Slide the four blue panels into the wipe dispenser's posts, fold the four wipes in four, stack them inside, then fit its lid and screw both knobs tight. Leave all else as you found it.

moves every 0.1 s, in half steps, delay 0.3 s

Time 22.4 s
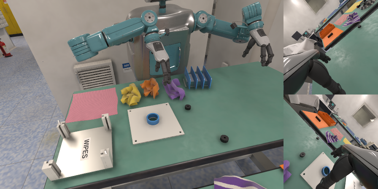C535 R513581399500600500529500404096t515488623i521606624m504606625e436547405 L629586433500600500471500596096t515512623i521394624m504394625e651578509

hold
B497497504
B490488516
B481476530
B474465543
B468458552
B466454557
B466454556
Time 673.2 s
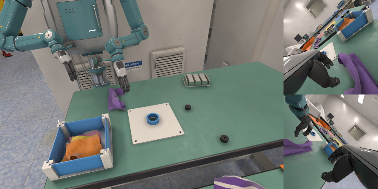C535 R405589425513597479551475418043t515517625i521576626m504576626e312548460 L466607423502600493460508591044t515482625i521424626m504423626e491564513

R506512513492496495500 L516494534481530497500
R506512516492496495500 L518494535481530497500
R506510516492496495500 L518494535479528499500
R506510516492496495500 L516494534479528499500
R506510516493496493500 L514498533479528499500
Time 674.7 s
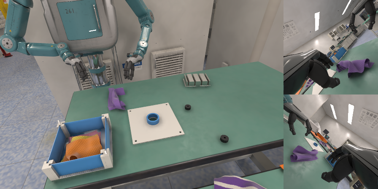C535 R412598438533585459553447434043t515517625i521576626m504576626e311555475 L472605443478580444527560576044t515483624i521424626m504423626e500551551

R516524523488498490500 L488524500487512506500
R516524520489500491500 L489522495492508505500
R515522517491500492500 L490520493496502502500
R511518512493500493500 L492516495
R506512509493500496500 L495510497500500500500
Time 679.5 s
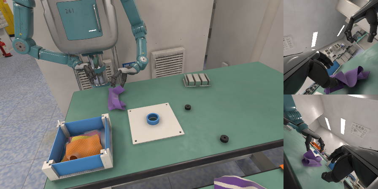C535 R419607447546571446546429447043t515517625i521576626m504576626e319561483 L455610431455567441540574553044t515483624i521424626m504423626e489562533

hold
hold
Lt500494500i500505500m500506500
L500502500
Li500505500m500506500
L500502500500498500500t500495500i500506500m500506500
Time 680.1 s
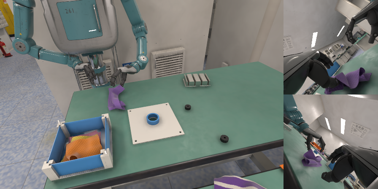C535 R419607447546571446546429447043t515517625i521576626m504576626e319561483 L455609431455567441541574553044t515483624i521424626m504423626e490562533

L502502501t500496500i500506500m500506500
L501502503t500496500i500506500m500506500
L501502503t500495500i500506500m500506500
Lt500495500i500506500m500506500
L502502501t500495500i500506500m500506500
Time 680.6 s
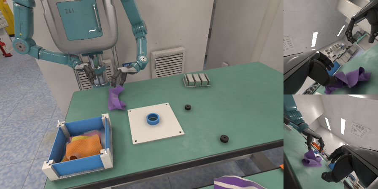C535 R419607447546571446546429447043t515517625i521576626m504576626e319561483 L455610431455567441540574553028t515475625i521432626m504432626e489562533

Lt500495500i500506500m500506500
L501502503t500495500i500506500m500506500
Lt500495500i500506500m500506500
L502502501t500495500i500507500m500506500
L502502501t500494499i500507499m500506499
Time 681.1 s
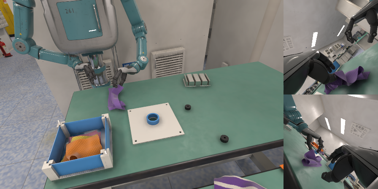C535 R419607447546571446546429447043t515517625i521576626m504576626e319561483 L455610432455567441540574553012t515469625i521441626m504441626e489562533

Lt500494499i500507498m500506499
L501502503t500495500
Lt500495500m500503500
L502502501t500495498i499505498m500502499
Lt501487495i498510496m500505497
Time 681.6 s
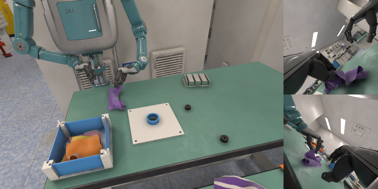C535 R419607447546571446546429447043t515517625i521576626m504576626e319561483 L455611432455567441540574553000t515462625i522449626m504451625e489562533

Lt502480492i498514494m501507496
Lt503478492i498515494
Li498514494
Lt503479492
hold
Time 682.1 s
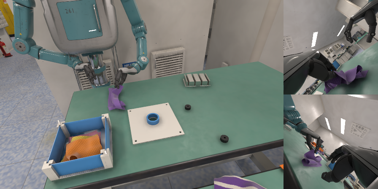C535 R419607447546571446546429447043t515517625i521576626m504576626e319561483 L456611433455567441540574553000t514462625i521451625m504453625e489562533

hold
L503498502
L504496505500498500500
L507494507500496500500
L511490509500494500500
L514488511502492501500
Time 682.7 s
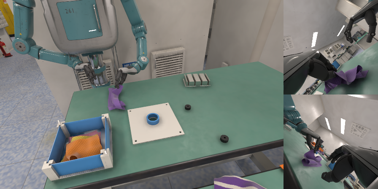C535 R419607447546571446546429447043t515517625i521576626m504576626e319561483 L456611433455567441540574553000t514462625i523453624m505453625e489562533

L515488514503490499500
L515486514501490498500
L516486515501490498500
L516486515500490500500
L519486515500488500500
